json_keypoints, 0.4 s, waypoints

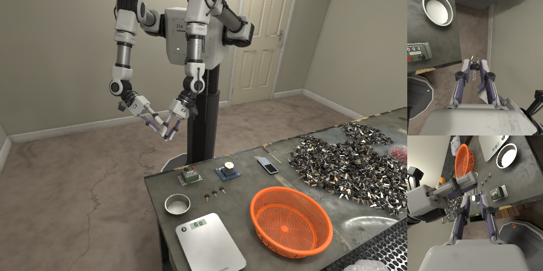R 607 51 267, 18 84 -51, 27 -54 -80, 22. L 636 106 255, 59 -27 -76, 51 -62 60, 21. Camera 1281 459 727, -80 -25 -54, -33 94 5
{"right": {"points": [584.9, -49.6, 327.7, 601.3, 62.8, 283.5, 612.7, 40.1, 250.1]}, "left": {"points": [565.7, 137.9, 346.5, 646.5, 93.6, 267.0, 625.8, 118.7, 242.4]}}

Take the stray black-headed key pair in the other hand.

{"right": {"points": [592.4, -23.9, 309.8, 608.1, 88.7, 266.1, 620.0, 66.3, 232.7]}, "left": {"points": [565.6, 137.9, 346.4, 641.1, 100.0, 260.7, 631.0, 112.3, 248.6]}}
